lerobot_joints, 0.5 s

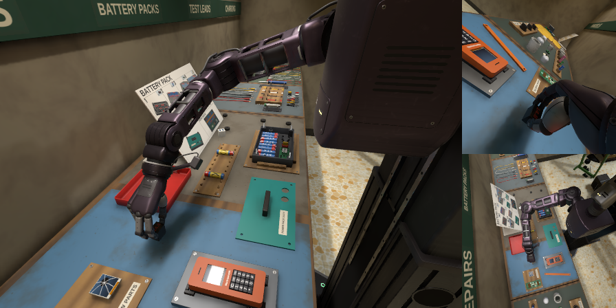R joints 71 17 -103 91 76 -33 -9, 427 118 861, 0 5 -100, 10 99 5, 23, tips 13 21 104, 20 56 105, 5 56 105, -8 33 51, -18 33 46. Torso joints 715. Base. Camera 188 398 1266, 20 -82 -54, -97 -23 -1
{"j1.pos": 71.2, "j2.pos": 16.8, "j3.pos": -103.0, "j4.pos": 91.0, "j5.pos": 76.4, "j6.pos": -33.3, "j7.pos": -8.6, "grip.pos": 28, "thumb_x.pos": 12.6, "thumb_y.pos": 21.1, "thumb_z.pos": 104.4, "index_x.pos": 19.8, "index_y.pos": 56.5, "index_z.pos": 105.4, "middle_x.pos": 4.5, "middle_y.pos": 56.4, "middle_z.pos": 104.8, "ring_x.pos": -8.3, "ring_y.pos": 33.2, "ring_z.pos": 51.3, "little_x.pos": -17.5, "little_y.pos": 33.3, "little_z.pos": 46.2, "t1.pos": 715.0, "forward.pos": 0.0, "left.pos": 0.0, "turn_left.pos": 0.0}

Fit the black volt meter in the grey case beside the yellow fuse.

{"j1.pos": 74.0, "j2.pos": 41.4, "j3.pos": -107.1, "j4.pos": 117.5, "j5.pos": 70.1, "j6.pos": -32.7, "j7.pos": -6.7, "grip.pos": 10, "thumb_x.pos": 13.6, "thumb_y.pos": 42.1, "thumb_z.pos": 97.5, "index_x.pos": 18.4, "index_y.pos": 45.4, "index_z.pos": 102.4, "middle_x.pos": 4.3, "middle_y.pos": 47.0, "middle_z.pos": 101.1, "ring_x.pos": -8.2, "ring_y.pos": 34.1, "ring_z.pos": 47.6, "little_x.pos": -18.0, "little_y.pos": 34.3, "little_z.pos": 43.6, "t1.pos": 714.7, "forward.pos": 0.0, "left.pos": -0.1, "turn_left.pos": 0.0}
